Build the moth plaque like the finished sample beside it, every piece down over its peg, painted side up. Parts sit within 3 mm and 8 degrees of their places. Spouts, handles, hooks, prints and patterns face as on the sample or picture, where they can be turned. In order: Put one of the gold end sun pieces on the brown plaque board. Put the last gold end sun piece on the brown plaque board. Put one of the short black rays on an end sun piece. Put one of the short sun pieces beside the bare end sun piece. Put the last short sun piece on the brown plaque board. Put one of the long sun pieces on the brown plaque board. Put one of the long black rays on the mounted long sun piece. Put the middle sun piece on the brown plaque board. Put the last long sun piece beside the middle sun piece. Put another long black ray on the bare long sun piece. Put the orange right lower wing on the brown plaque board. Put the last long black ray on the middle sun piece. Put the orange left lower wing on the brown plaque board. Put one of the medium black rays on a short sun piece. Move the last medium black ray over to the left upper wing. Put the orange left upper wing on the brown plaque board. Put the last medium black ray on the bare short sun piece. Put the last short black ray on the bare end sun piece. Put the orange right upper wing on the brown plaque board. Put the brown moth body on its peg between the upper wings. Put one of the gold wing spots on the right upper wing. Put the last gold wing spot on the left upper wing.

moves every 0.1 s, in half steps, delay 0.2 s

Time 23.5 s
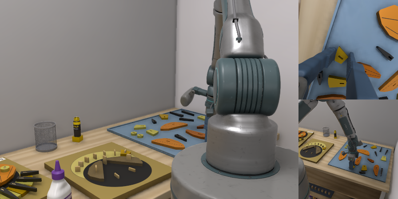C514 R558619553492599507422489562033e559471502

hold
R495492494500496500500
R489486491500490500490
R472476479500474500500
R452468464500456500500
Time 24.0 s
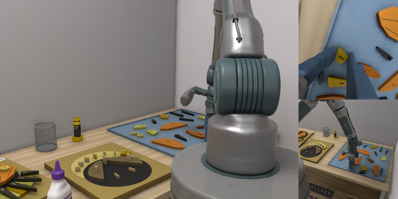C514 R557618552492599507420489560033e559470501

R429460448500434500500
R416456436500418500500
R409458426498408500500
R411462424498406500500
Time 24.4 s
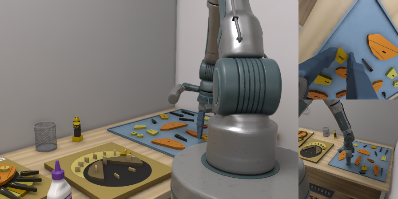C514 R545611543490599504403489522032e552463494

R415470424498406500500
R417476423498404500500
R419486425498404500500
R423494427498404500500
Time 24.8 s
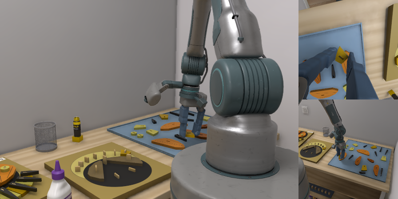C514 R526604527491600496413490451032e542457486

R427498430498406500500
R429498432498406500500
R430500436498404500500
R432500440500404500500
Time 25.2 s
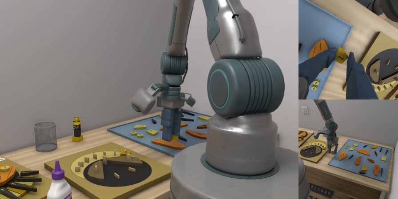C514 R513604515496600491454490412032e532455480

R435498444500406500500
R435498446500406502500
R433498452498406500500
R432498456498406500500
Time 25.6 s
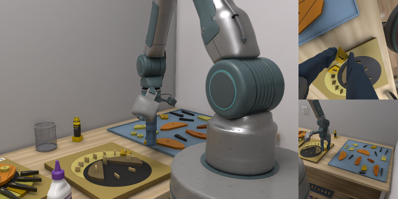C514 R500604504502600490519490402032e521455474

R430498460500406500500
R430498460500406502500
R428498462500404502500
R425498467500404500500
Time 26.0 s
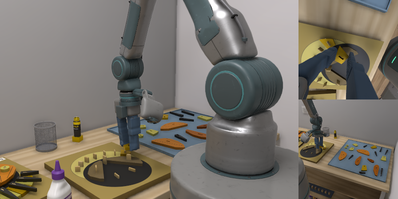C514 R486604496508599493575490435032e511456468

R421498469500406500500
R419498469500406500500
R417502470500408502500
R417506472500412502500
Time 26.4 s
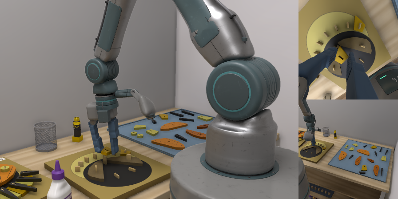C514 R468604489511599500599489504032e502458462

R427512475500426502500
R444516479500442502500
R467516487500462502500
R483512494500480502500
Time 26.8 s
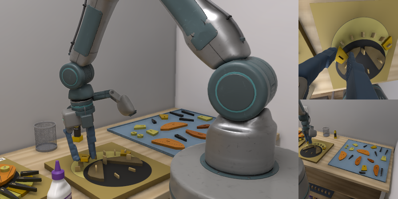C514 R455607485510599505588489546032e493462458

hold
R500500498
hold
hold
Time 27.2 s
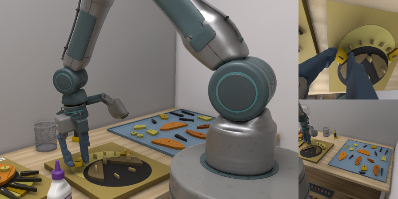C514 R452609484509599505584490554032e491463457

hold
R504498500
R506498501
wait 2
R504496500
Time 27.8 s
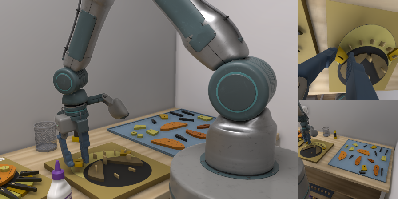C514 R453609484509599505584490554032e491464458

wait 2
R502500498
R500502498500500498500
R498504498498500496500
hold
